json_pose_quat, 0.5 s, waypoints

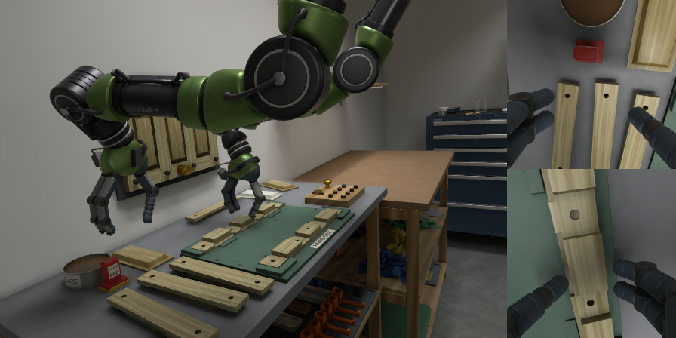R 529 -19 43, 14 -1 -99, 99 -6 14, 41, tips 0 -30 145, 12 28 146, -12 28 146. L 550 312 125, 0 13 -99, -1 -99 -13, 69, tips 0 44 145, 12 -43 147, -12 -43 147. Base. Camera 3 678 320, 56 -81 -19, -83 -55 -9
{"right": {"position": [0.529, -0.019, 0.043], "rotation": [0.052, 0.725, 0.685, 0.050], "gripper": 0.041, "thumb": [0.000, -0.030, 0.145], "index": [0.012, 0.028, 0.146], "middle": [-0.012, 0.028, 0.146]}, "left": {"position": [0.550, 0.312, 0.125], "rotation": [0.064, -0.998, 0.004, 0.001], "gripper": 0.069, "thumb": [0.000, 0.044, 0.145], "index": [0.012, -0.043, 0.147], "middle": [-0.012, -0.043, 0.147]}, "base": [0.000, 0.000, 0.000]}

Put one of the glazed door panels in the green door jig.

{"right": {"position": [0.508, -0.134, 0.094], "rotation": [0.075, 0.931, 0.355, 0.032], "gripper": 0.043, "index": [0.012, 0.029, 0.146], "middle": [-0.012, 0.030, 0.146]}, "left": {"position": [0.641, 0.234, 0.133], "rotation": [0.006, -1.000, 0.003, -0.002], "gripper": 0.070}}
